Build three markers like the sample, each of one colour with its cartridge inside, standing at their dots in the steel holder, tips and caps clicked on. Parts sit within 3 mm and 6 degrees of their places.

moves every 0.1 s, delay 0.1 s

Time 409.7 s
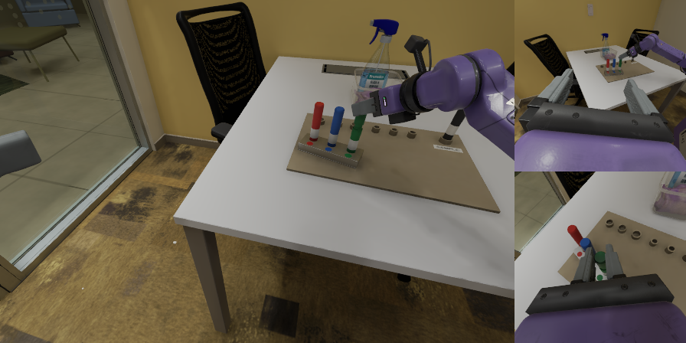C540 R560567383468557576592500539022e622570280 L444526300562508578575520438094e367570204

R500512500
R500511500
R500509501
R500508502
R500504502
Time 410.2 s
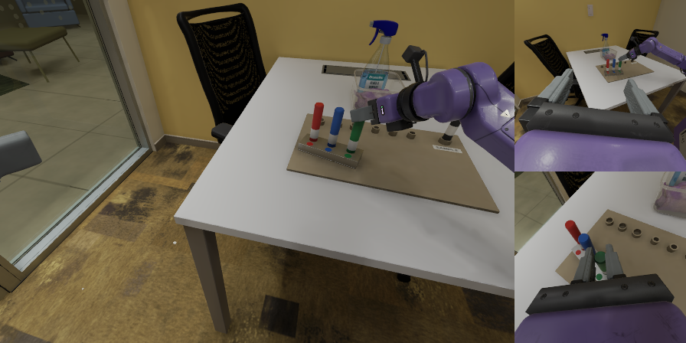C540 R560569384468556577592499539022e623572280 L444526300562508578575521438094e367570204

R500499502
R500494502
R500491501
R500490500
hold
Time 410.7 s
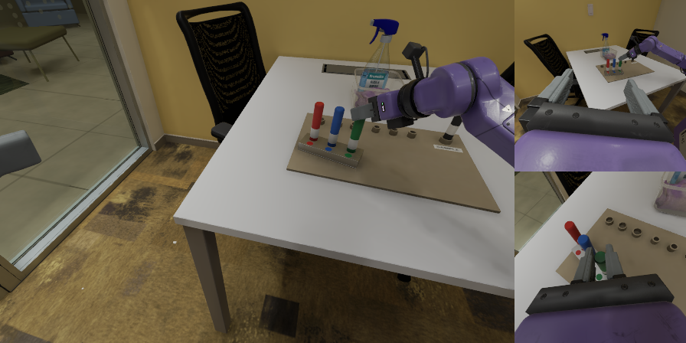C540 R560568383468557575592500539022e622570280 L444526300562508578575520438094e367570203

hold
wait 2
R500499500
R500501500
R500505500
R500508500
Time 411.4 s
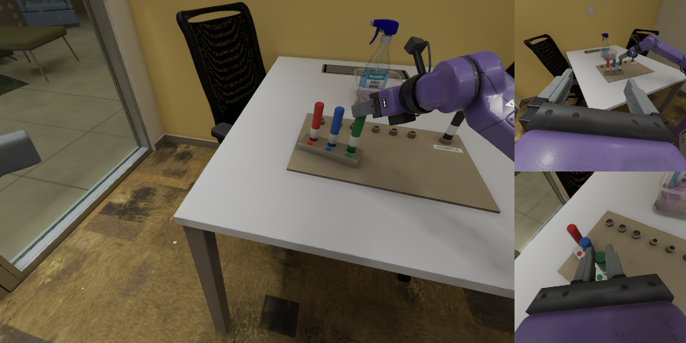C540 R560566383468557576592500539022e622570280 L444526300562508578575520438094e367570204

R500510500
R500508500
hold
hold
hold
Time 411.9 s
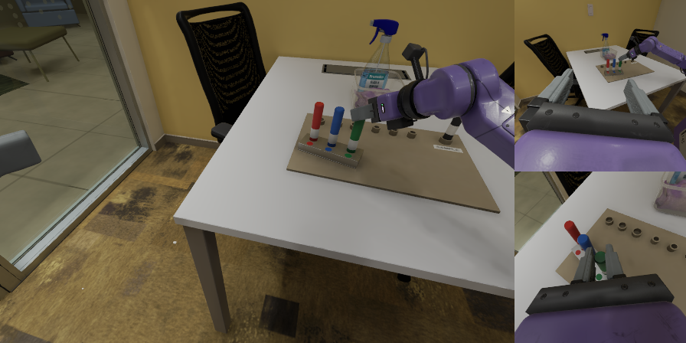C540 R560569383468557576592500539022e623571279 L444526299562508578575520438094e367570204

hold
R500503500500500500528
hold
hold
R500500500
R501497498
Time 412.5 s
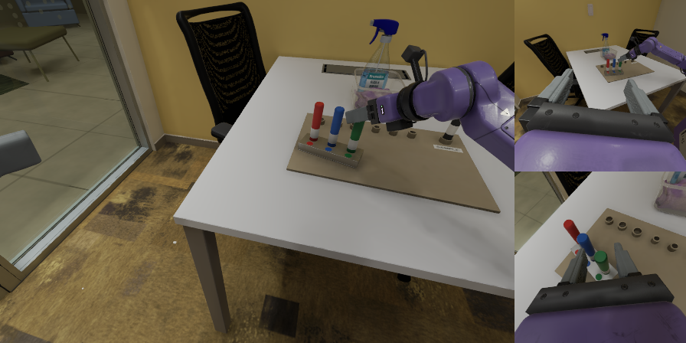C540 R560570383468557576592500539050e623571279 L444526300562508578575520438094e367570203

R503493493
R506486486
R510479478
R512474472
R513472470
